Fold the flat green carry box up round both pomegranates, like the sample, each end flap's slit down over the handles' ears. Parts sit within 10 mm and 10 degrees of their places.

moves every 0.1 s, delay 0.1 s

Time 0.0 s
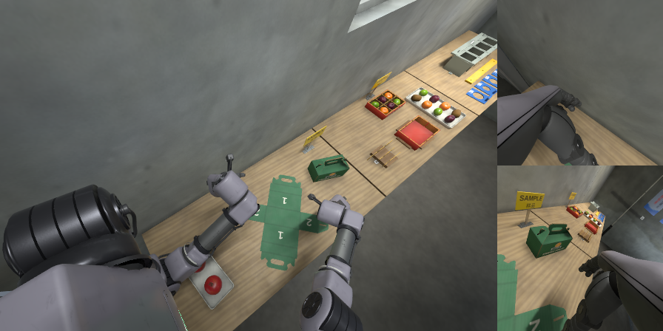C561 R589709313500600500581500558096t515488623i526605624m505606625r484606622l460602603e544622230 L484670331536578551592461495096t515512623i526395624m505394625r484394622l460398603e444651245 E555562

hold
E491501
E467505
E433509
E400514
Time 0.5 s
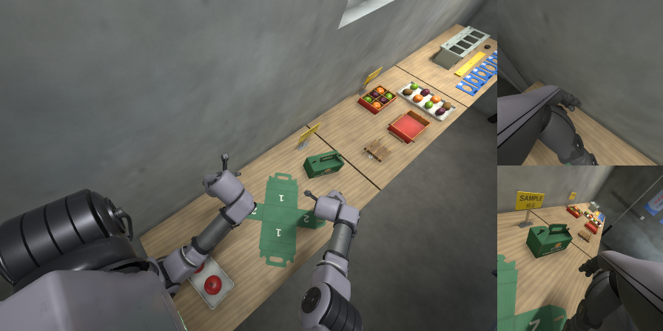C562 R580709323500600500574500567096t515488623i526605624m505606625r484606622l460602603e544622235 L473669328530578554592461505096t515512623i526395624m505394625r484394622l460398603e443651239 E548563

E376517
E366518
E371517
E393515
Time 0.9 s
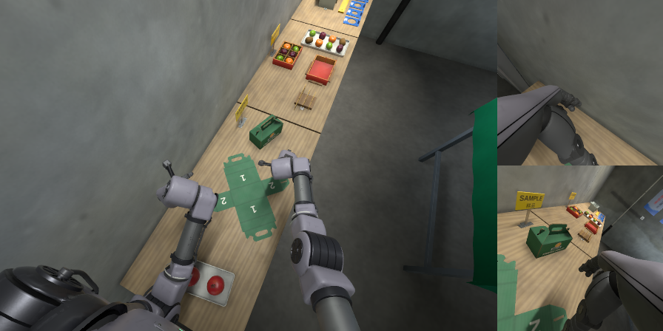C567 R524708351500600500529500596096t515488623i526605624m505606625r484606622l460602603e539621257 L429668301498578562576461552096t515512623i526395624m505394625r484394622l460398603e450650209 E517567

E428510
hold
hold
hold
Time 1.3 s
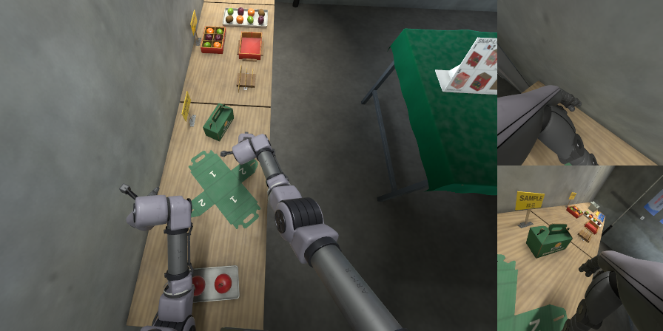C568 R495708353500600500505500600096t515488623i526605624m505606625r484606622l460602603e533620266 L416668281483578560561461569096t515512623i526395624m505394625r484394622l460398603e459650197 E503569

hold
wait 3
B500498502
B500494507
B500489515
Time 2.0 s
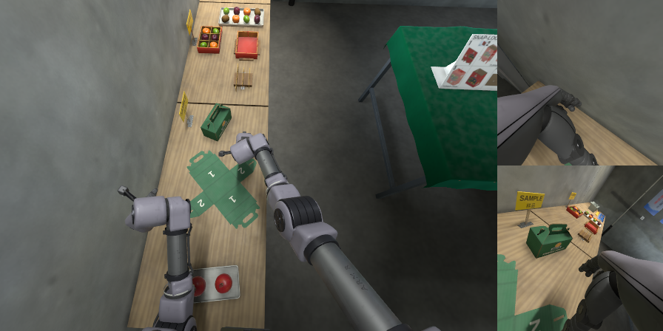C569 R495708353500600500504500600096t515488623i526605624m505606625r484606622l460602603e533620266 L416668281482578560561461569096t515512623i526395624m505394625r484394622l460398603e459650197 E503569

B501483523
B501477530
B502471537
B502465544
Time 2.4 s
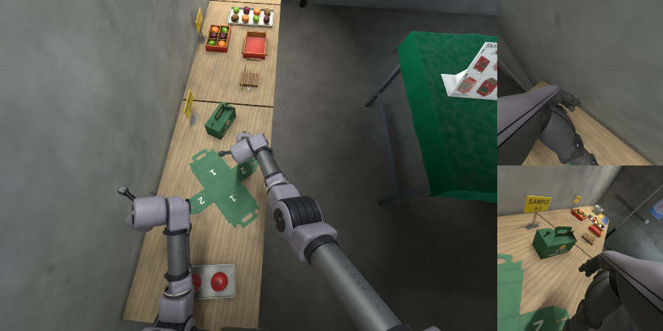C569 R495708353500600500504500600096t515488623i526605624m505606625r484606622l460602603e533620266 L416668281482578560561461569096t515512623i526395624m505394625r484394622l460398603e461650196 E503569

B502461550
B503457556
B504451562
B504448567
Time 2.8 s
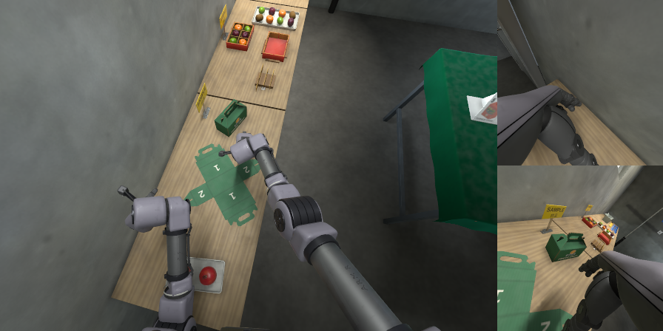C569 R495708353500600500504500600096t515488623i526605624m505606625r484606622l460602603e532620266 L416668281482578560561461569096t515512623i526395624m505394625r484394622l460398603e459649197 E503569

B504445570
B505441576
B506438580
B506438580
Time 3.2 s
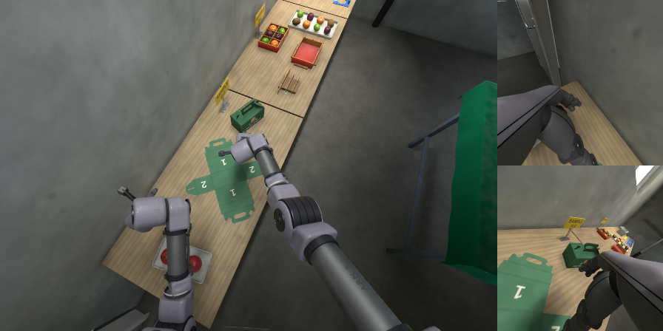C569 R495708353500600500504500600096t515488623i526605624m505606625r484606622l460602603e534620267 L416668281483578560561461569096t515512623i526395624m505394625r484394622l460398603e462649196 E503569

B506436584
B506435584
B506435584
B507434585
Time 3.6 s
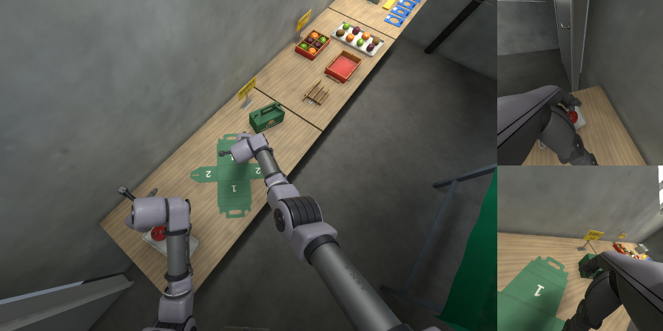C569 R495708353500600500504500600096t515488623i526605624m505606625r484606622l460602603e534620267 L416668281483578560561461569096t515512623i526395624m505394625r484394622l460398603e462650195 E503569

B507434584
B506436582
B505439580
B505440579
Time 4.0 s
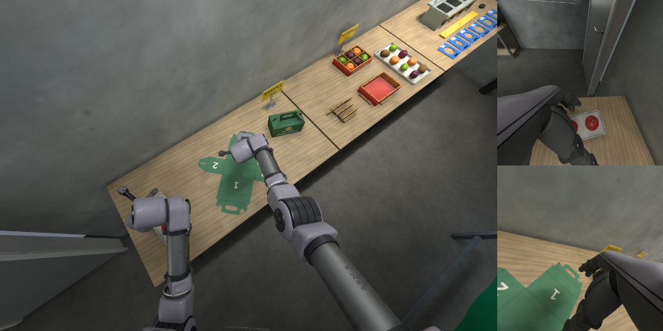C569 R495708353500600500504500600096t515488623i526605624m505606625r484606622l460602603e534620267 L416668281483578560561461569096t515512623i526395624m505394625r484394622l460398603e462649195 E503569

B505443573
B505446569
B504450565
B503454560
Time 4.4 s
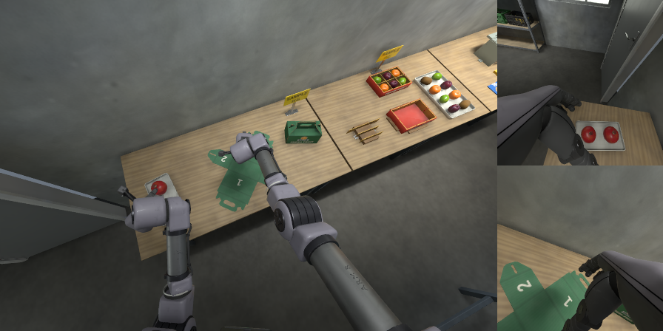C569 R495708353500600500504500600096t515488623i526605624m505606625r484606622l460602603e533620267 L416668281483578560561461569096t515512623i526395624m505394625r484394622l460398603e461649196 E503569

B503457555
B503461550
B502467542
B501473536
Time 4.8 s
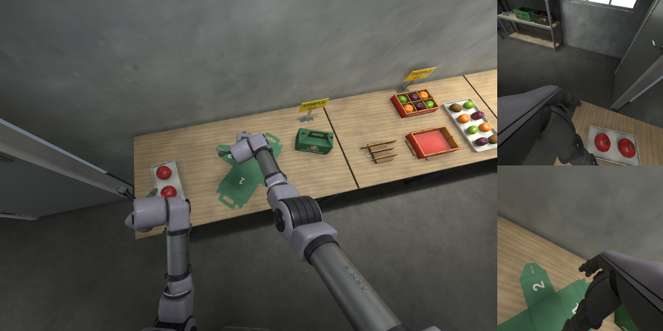C569 R495708353500600500504500600096t515488623i526605624m505606625r484606622l460602603e533620266 L416668281483578560561461569096t515512623i526395624m505394625r484394622l460398603e460649196 E503569

B501478528
B501483521
B500489514
hold
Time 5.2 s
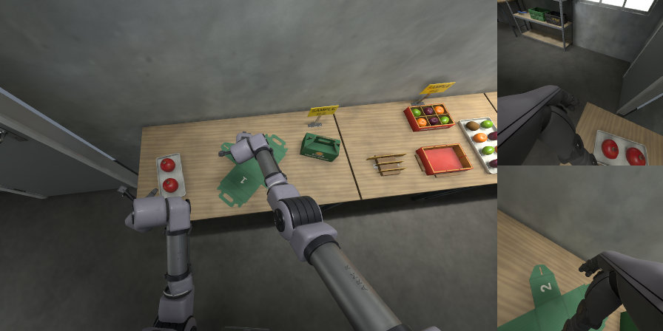C569 R495708353500600500504500600096t515488623i526605624m505606625r484606622l460602603e532620266 L416668281482578560561461569096t515512623i526395624m505394625r484394622l460398603e459650197 E503569

hold
hold
hold
hold
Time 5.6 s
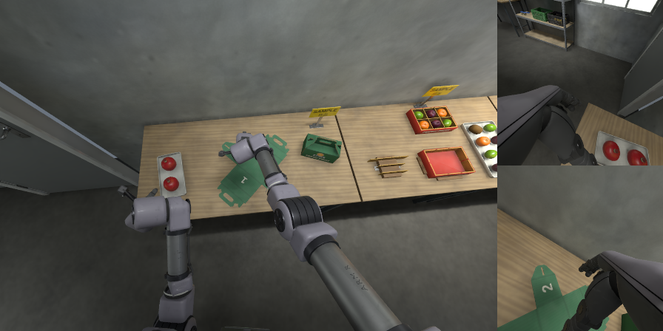C569 R495708353500600500504500600096t515488623i526605624m505606625r484606622l460602603e532621266 L416668281482578560561461569096t515512623i526395624m505394625r484394622l460398603e459650197 E503569

hold
R503496507504500500500 L504504506499506498500
R507492516508500500500 L510508513497514497500
R511487525513499501500 L516512520496522495500
R513482531517498501500 L521515525495528494500
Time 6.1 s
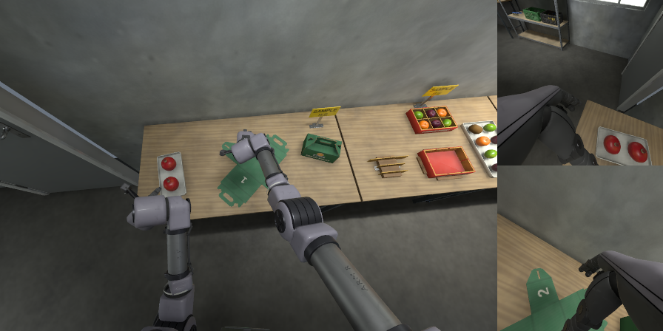C569 R496706356500600506504494600096t515488623i526605624m505606625r484606622l460602603e533621266 L418670283490580559567461564096t515512623i526395624m505394625r484394622l460398603e459650198 E503569

R514479531519497501500 L524516526495532494500
R512476530519497501500 L525515525496533494500
R512476527518496501500 L526513524498533495500
R510475526518495501500 L526511522499533496500
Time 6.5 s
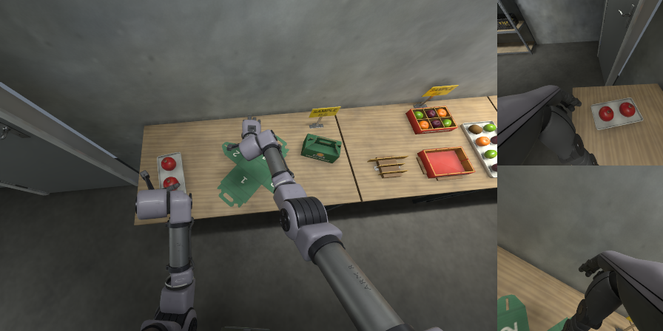C569 R502696372497594534500466594096t515488623i526605624m505606625r484606622l460602603e537622266 L431677295526583549586457527096t515512623i526395624m505394625r484394622l460398603e458650203 E503569

R510474523518494501500 L527510521501532496500
R508473520517493502500 L527509521502532497500
R507473516516492501500 L527508519503533497500
R506472514516491501500 L527506519505533498500
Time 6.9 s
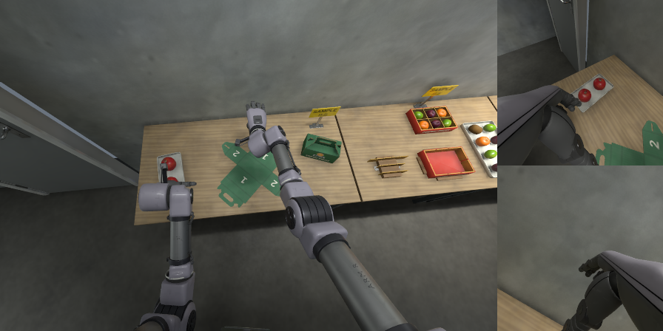C569 R505684382491582556493443582096t515488623i526605624m505606625r484606622l460602603e541622267 L443681304550581531587453483096t515512623i526395624m505394625r484394622l460398603e457651207 E503569

R505473512516490501500 L526504517507532499500
R504473509515489501500e506502499 L527503516508531499500
R502474505514488500500e504506495 L526502517509531499500
R500475501513487500500 L525501516511530500500
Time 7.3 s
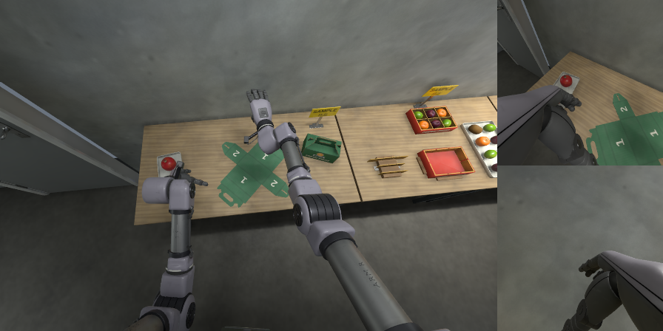C569 R507671388480567572482426564096t515488623i526605624m505606625r484606622l460602603e544623267 L455683311562578512567456441096t515512623i526395624m505394625r484394622l460398603e456651211 E503569

R501477498513486499500 L525499516513530501500
R501478496512486499500 L524499516514529501500
R500480493511484498500 L523497517517529502500
R499483490510483498500 L522496516518527502500
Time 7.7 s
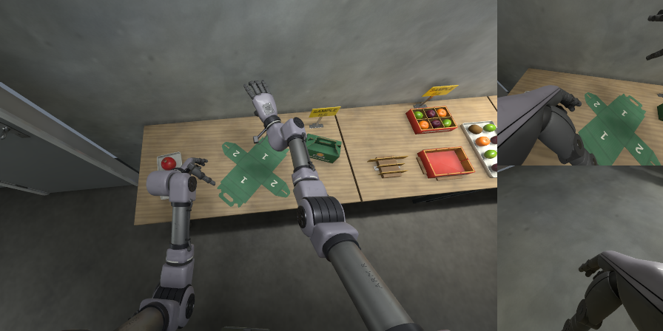C569 R506662387467555577470417547096t515488623i526605624m505606625r484606622l460602603e548624267 L465683316563578500538468413096t515512623i526395624m505394625r484394622l460398603e455651215 E503569

R501486486508483497500 L522495516520525502500
R501488484507482496500 L521494518522524502500
R502492480506481495500 L519493517523523503500
R504494479505480495500 L518491519525522504500
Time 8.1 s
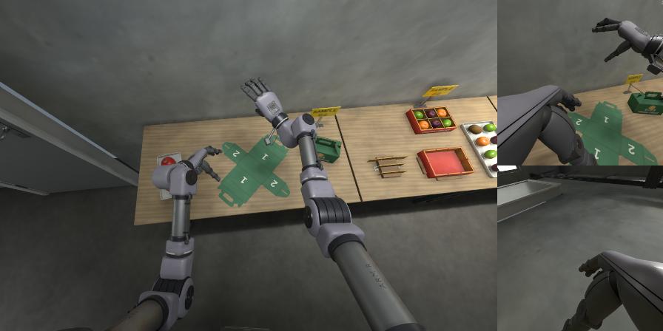C569 R506656381450547573457414527096t515488623i526605624m505606625r484606622l460602603e552625267 L474681324559581499502497400096t515512623i526395624m505394625r484394622l460398603e454650219 E503569

R506498475503479494500 L517490520526519505500
R508500473501479492500 L515489521527516505500
R512504470499478491500 L515487523529515505500
R516507468498478489500 L513485524530513506500
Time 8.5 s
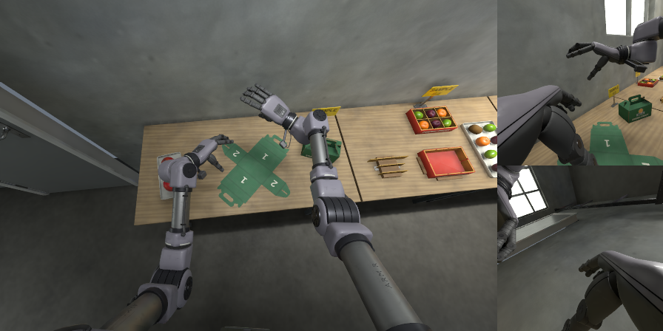C569 R508655368434551555442419505096t515488623i526605624m505606625r484606622l460602603e559625267 L482676334554582517469538413096t515512623i526395624m505394625r484394622l460398603e452649226 E503569

R520509467496478488500 L511484525530509506500
R525512463494478487500 L508482526531507507500
R530511463492479486500 L506481527531504508500
R534512462490480484500 L503480528531501509500
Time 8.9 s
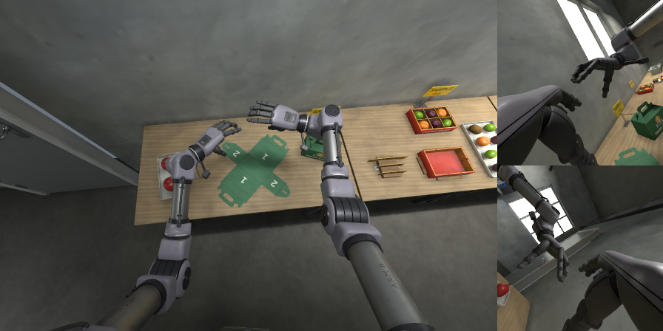C569 R518660353431566530429431489096t515488623i526605624m505606625r484606622l460602603e564625267 L486669346550574545454567442096t515512623i526395624m505394625r484394622l460398603e451648232 E503569

R532510469490483486500 L501484523525499507500
R524507478493488490500 L499489516517498505500
R513502488496494494500 L499494509510498503500
R504501496498498498500
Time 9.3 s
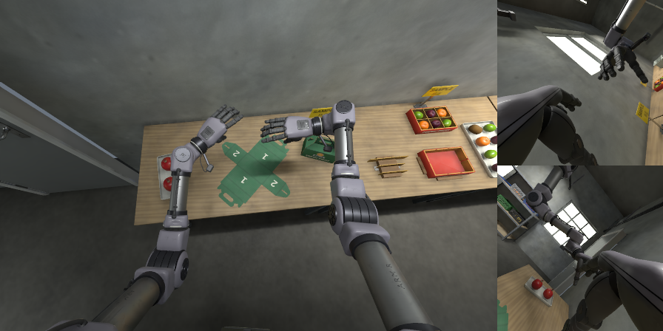C569 R530664340440580508421443480096t515488623i526605624m505606625r484606622l460602603e568625267 L486662356542560568447577465096t515512623i526395624m505394625r484394622l460398603e450647236 E503569

hold
L500500500
hold
hold
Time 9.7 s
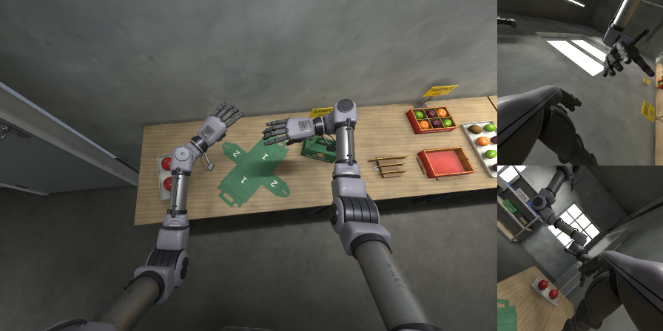C569 R530664340441581506420443480096t515488623i526605624m505606625r484606622l460602603e568624267 L486662357542559569447578466096t515512623i526395624m505394625r484394622l460398603e450647236 E503569

R500501500 L500501500
R500504500e500505499 L500504500e501504500
R500508500e500510499 L500508500e501509500
R500513499e500514499 L500512499e501513500
R500516500e500517499 L500516499e501517500
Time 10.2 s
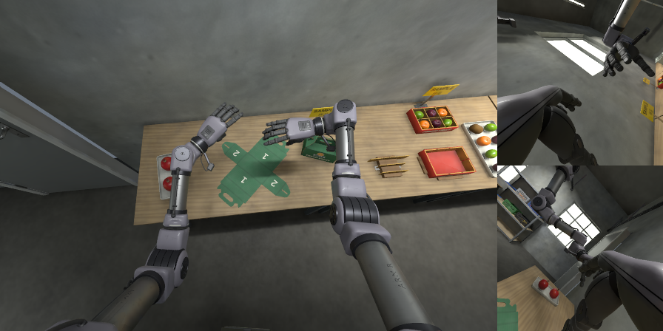C569 R530664340441580506420443480096t515488623i526605624m505606625r484606622l460602603e568624267 L486662357542559569447578465096t515512623i526395624m505394625r484394622l460398603e450647236 E503569

R500520500e500520500 L500521500e500520500
R500524500e500521501 L500525500e500521501
R500525500e500519501 L500525500e499520501
R500524500e500519501 L500524500e500520500
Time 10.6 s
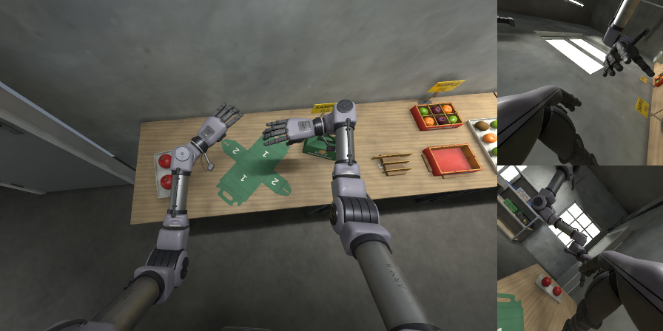C569 R530665339441580506420443480096t515488623i526605624m505606625r484606622l460602603e567625268 L486663356542559569447578466096t515512623i526395624m505394625r484394622l460398603e450648236 E503569

R500522500e500520500 L500521500e500520500
R500521500e500521500 L500520500e500521500
R500520500e500521500 L500520500e500521500
R500519500e500521500 L500520500e500521500
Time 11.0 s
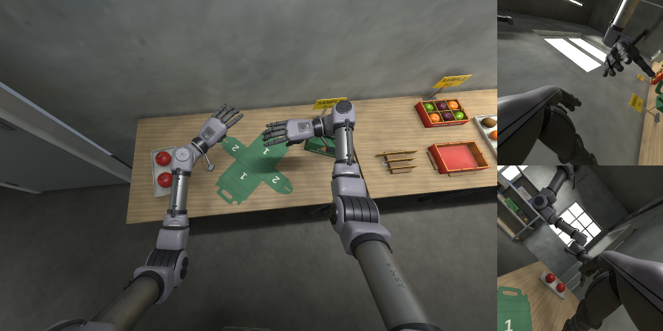C569 R530666339441580506420443480096t515488623i526605624m505606625r484606622l460602603e567624268 L486663356542559569447578466096t515512623i526395624m505394625r484394622l460398603e449647236 E503569

R500520500e500521500 L500521500e500521500
R500520500e500521500 L500520500e500521500
R500521500e500520500 L500520500e500520500
R500521500e500520500 L500520500e500520500
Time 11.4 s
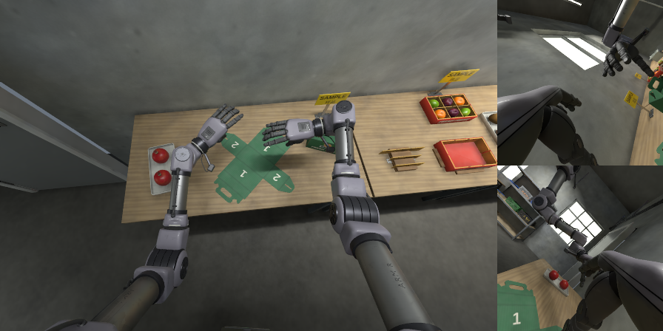C569 R530666339441580506420443480096t515488623i526605624m505606625r484606622l460602603e567625268 L486663356542559569447578466096t515512623i526395624m505394625r484394622l460398603e449648236 E503569

R500520500e500521500 L500520500e500521500
R500520500e500521500 L500521500e500521500
R500521500e500521500 L500521500e500521500
R500521500e500522500 L500520500e500521500
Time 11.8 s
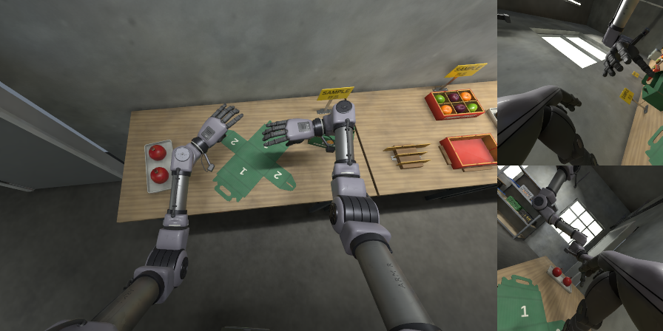C569 R530666339441580506420443480096t515488623i526605624m505606625r484606622l460602603e567625268 L486663356542559569447578466096t515512623i526395624m505394625r484394622l460398603e449648236 E503569

R500520500e500521500 L500520500e500521500
R500521500e500521500 L500522500e500521500
R500520500e500521500 L500520500e500520500
R500520500e500521500 L500520500e500521500
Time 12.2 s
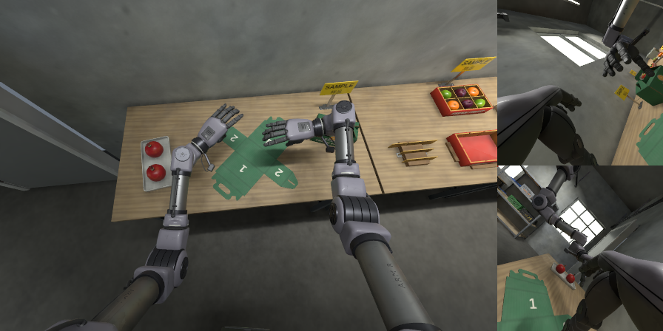C569 R530666339441580506420443480096t515488623i526605624m505606625r484606622l460602603e567625268 L486663356542559569447578466096t515512623i526395624m505394625r484394622l460398603e449648236 E503569

R500521500e500520500 L500521500e500521500
R500522500e500521500 L500522500e500521500
R500521500e500520500 L500521500e500520500
R500519500e500521500 L500519500e500520500
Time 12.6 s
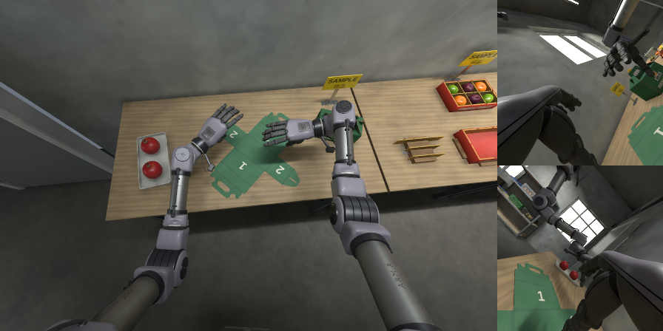C569 R530666339441580506420443480096t515488623i526605624m505606625r484606622l460602603e567625268 L486663356542559569447578465096t515512623i526395624m505394625r484394622l460398603e449648236 E503569

R500519500e500521500 L500519500e500521500
R500520500e500520500 L500520500e500520500
R500521500e500521500 L500521500e500521500
R500518500e500522499 L500518500e501521500
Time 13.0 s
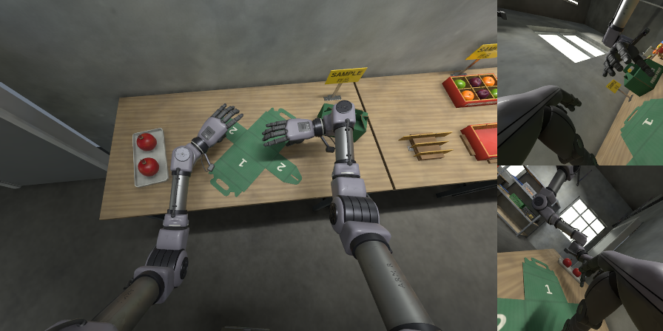C569 R530666339441580506420443480096t515488623i526605624m505606625r484606622l460602603e567625268 L486663356542559569447578465096t515512623i526395624m505394625r484394622l460398603e450648236 E503569

R500514500e501522498 L500514500e501521500
R501511500e501516499 L500511500e501515500
R500506500e500508500 L500506500e501508500
hold
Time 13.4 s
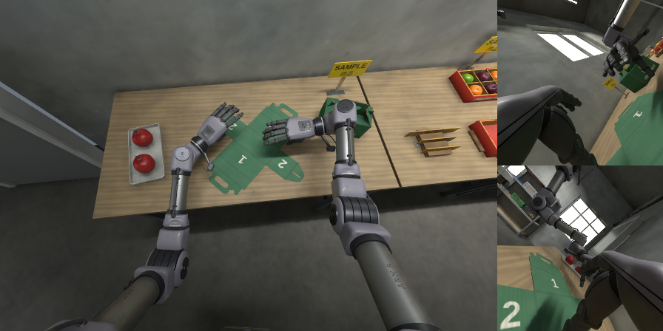C569 R530664339441580506420443480096t515488623i526605624m505606625r484606622l460602603e568624267 L486661356542559569447578465096t515512623i526395624m505394625r484394622l460398603e450647236 E503569

hold
R500501500
hold
hold
hold
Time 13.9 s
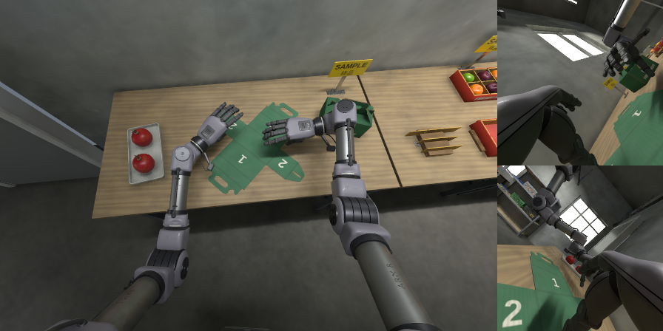C569 R530664339441580506420443480096t515488623i526605624m505606625r484606622l460602603e568624267 L486661356542559569447578466096t515512623i526395624m505394625r484394622l460398603e450647236 E503569

Lr501507501l500501500
Lr503533498l504518506
Lr505561474l510548499
Lr504553453l512561473
Lr501528451l508541454
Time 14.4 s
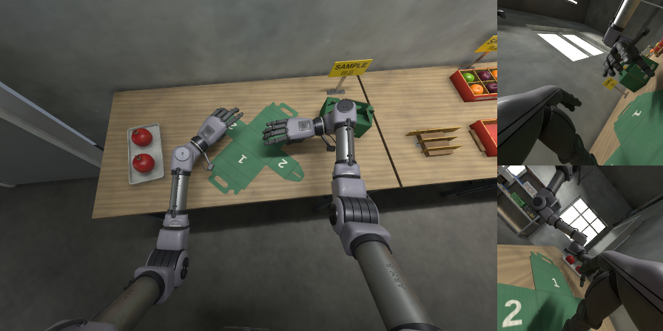C569 R530664339441580506420443480096t515488623i526605624m505606625r484606622l460602603e568624267 L486661356542559569447578465096t515512623i526395624m505394625r489454596l471448600e450647236 E503569

Lr500507474l502514460
hold
Lr500500495l500500494
Rm500499500 Ll500500498
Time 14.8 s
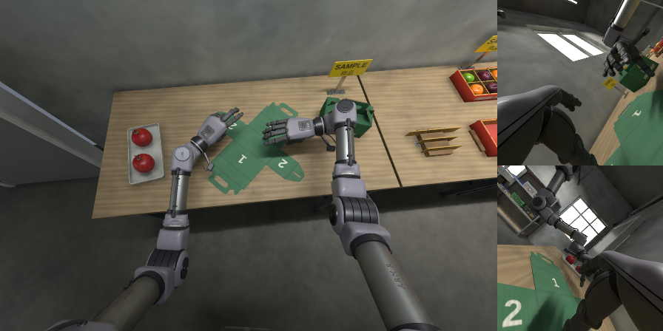C569 R530664339441580506420443480096t515488623i526605624m505606625r484606622l460602603e568624267 L486661356542559569447578465096t515512623i526395624m505394625r489461569l473462560e450647236 E503569

Rm500488501r501494501l500499500
Rm500457488r503467498l504482506
Ri500499500m500442464r505439474l510452499
Rm500458455r504446453l512439473
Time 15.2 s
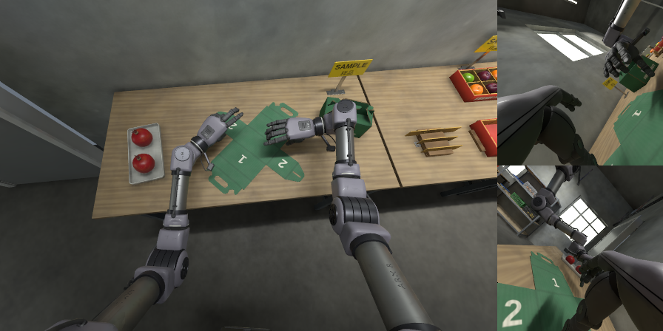C569 R530664339441580506420443480087t515488623i526605624m505574620r486583622l463590608e568624267 L486661356542559569447578465096t515512623i526395624m505394625r489460566l473462560e450647236 E503569

Rm500482466r501472451l508459454
Rr500494471l502486460
Rm500498493
Rr500500496l500500494
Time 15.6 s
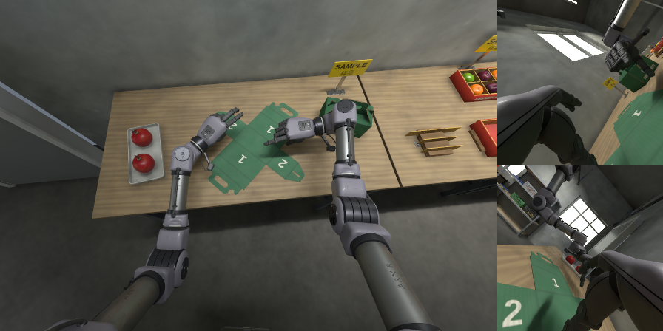C569 R530664339441580506420443480071t515488623i526604624m505544577r489540568l473538561e568624267 L486661356542559569447578466096t515512623i526395624m505394625r489460566l473462560e450647236 E503569

R501503500l500500498 L501503500
R501508501m500500499 L502508500
R501513500 L503513500
R500517500 L503518500
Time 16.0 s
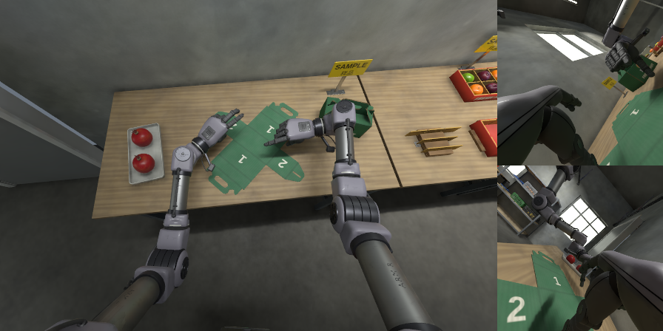C569 R531667340441580506420443480071t515488623i526604624m505543575r489540566l473538560e568623268 L487664357542559569447578466096t515512623i526395624m505394625r489460566l473462560e450647236 E503569

R498518500 L504519500
R496514500 L505515500
R494510500 L506510501
R493505500 L507505501
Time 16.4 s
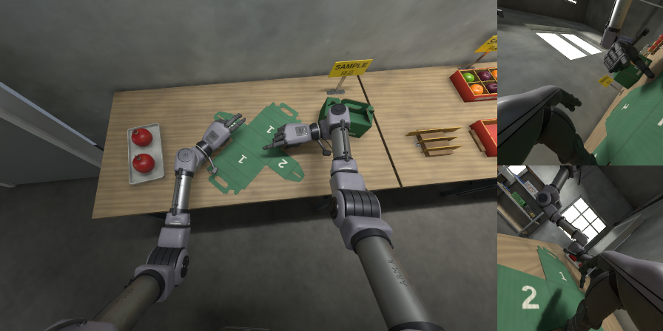C569 R529673340441580506420443480071t515488623i526604624m505544574r489540566l473538560e566620271 L489670357542559569447578466096t514511623i526395624m505394625r489460566l473462560e450647237 E503569

R491505498 L508505501
R490505494 L508504503
R490504490 L506504506t504503499
R491504486 L504504511t505504499
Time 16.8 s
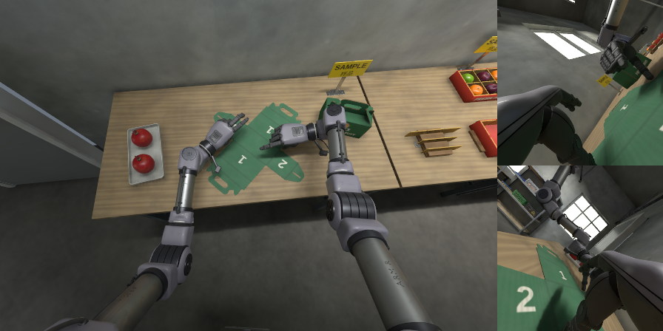C568 R527673339443582507419445479074t513485622i526604624m505544574r489540566l473538560e564624268 L491671359541559569447577465096t512510624i526395624m505394625r489460566l473462560e452646239 E503569

R490504482t503504502 L504504515t505504499
R488504479t504504502 L506503519t504505499
R485503478t505504502 L509504521500500499500t503506498
R483503478t505503501 L511504521t503506498
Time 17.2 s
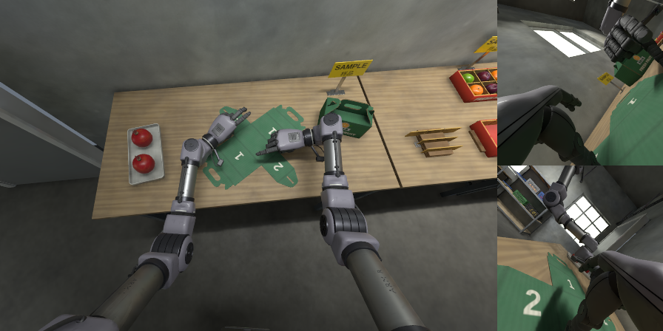C568 R522674332442581507419445479071t512488623i526604624m505544574r489540566l473538560e562632259 L494671367541560569447577465096t516509624i526395624m505394625r489460566l473462560e453642248 E503569

R482503480t506502501 L513504519t502507498
R481503482 L514504517t502508498
R479503484 L516505515
R478503485t504502501 L516505513
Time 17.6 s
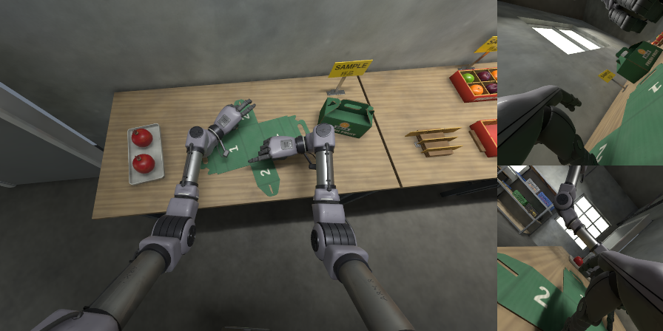C568 R514674325442581507419445479071t515488623i526604624m505544574r489540566l473538560e557638251 L499670376541560569446577465096t515513623i526395624m505394625r489460566l473462560e456635259 E503569

R480503488t504502501 L514506508
R486504491 L511506503
R492500492 L507502501
R498491491 L503492501
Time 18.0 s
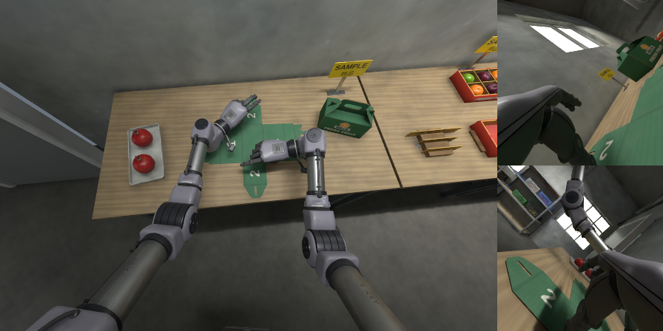C568 R509673322442581507419445479071t516488623i526604624m505544574r489540566l473538560e552640248 L503670380540561569446576464096t514515622i526395624m505394625r489460566l473462560e457631264 E503569

R503480490 L498481503
R508470491t498499500 L494469508t501498501
R507472492t497498499 L493472509t498496501
R503485495 L496485504
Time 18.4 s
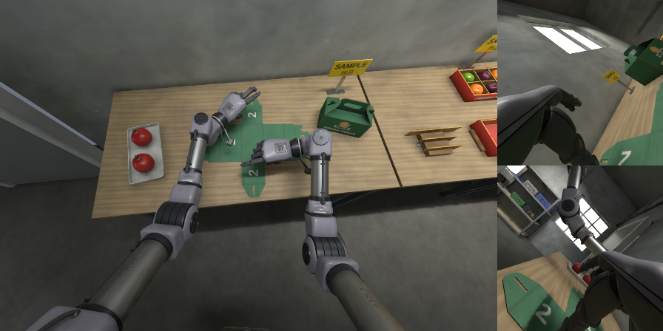C569 R511663319441581507420444480071t517488623i526604624m505544574r489540566l473538560e553642244 L501660382542560569447577465096t517514622i526395624m505394625r489460566l473462560e458631264 E503569

hold
hold
hold
hold
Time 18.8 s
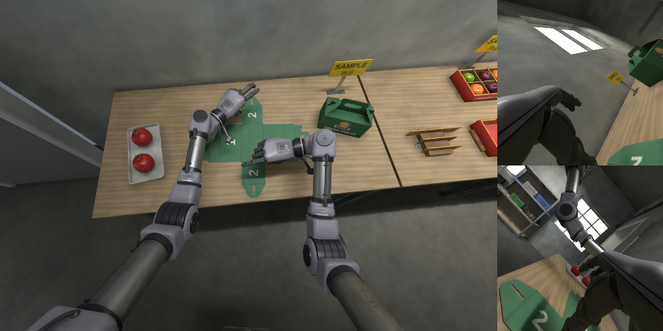C569 R511662318441580506420443480071t516487623i526604624m505544574r489540566l473538560e553642244 L501659382542559569447577465096t516513622i526395624m505394625r489460566l473462560e458631264 E503569

hold
hold
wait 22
R502489498500499500500 L496494502501500501500t499492502i500501501m500502500
R503477496t499505501i499494501 L489487502501500502500i500505501m500505500
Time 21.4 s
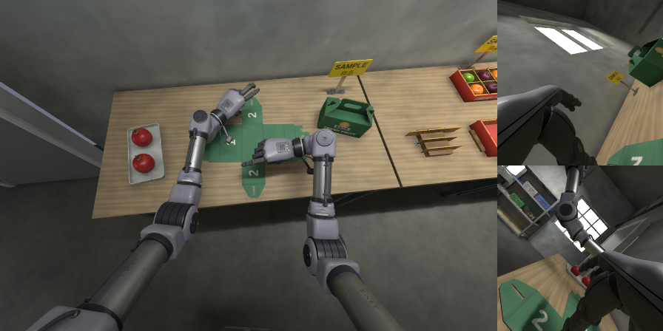C569 R511662318441580506420443480072t516487623i526604624m505544574r489540566l473538560e554642244 L501659382542559569447577465096t516513623i526395624m505394625r489460566l473462560e458631264 E503569

R507469495500500500500t499509501i499491501 L478478498499500499500m500505500
R511467494499502500500t500511502i499489501 L467475492496500496500i500503500m500505500
R516475497498503500500t500512501i499490499 L458484483493500495500i500499499m500504500
R519485502498504499500i499489494 L454495477490500494500i500497498
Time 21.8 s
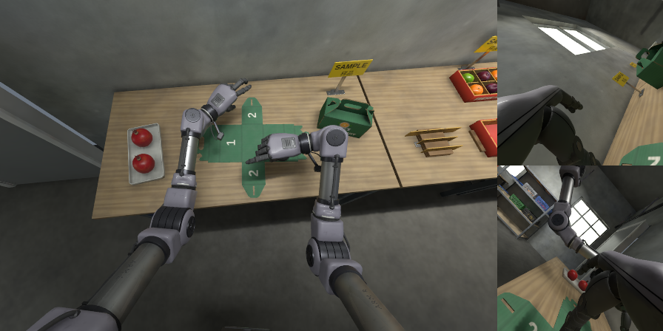C569 R514650316441581506420443480059t515495624i525595626m505544574r489540566l473538560e556642243 L492651381543560568448577464089t515505624i525404627m505399625r489460566l473462560e454634261 E503569

R525489507499506498500i499490489 L453501474489500494500
R532488510499508498500t500502496i500491486 L452502473488500494500
R539487514500509497500t500505492i499491490 L454500474489500494500
R544485517501511496500t500508488i499491495 L455498475489500494500t500495501i501494498m500503500
